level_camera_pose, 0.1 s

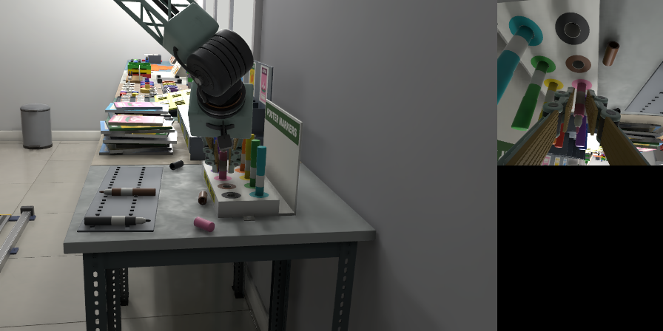R -43 306 1105, 0 71 71, -100 0 1, 23. Base. Camera 388, 1 27 96, 100 -4 0
R489577526500571571400500501023 B500500500

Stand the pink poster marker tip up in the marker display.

R489577526500571571400500501031
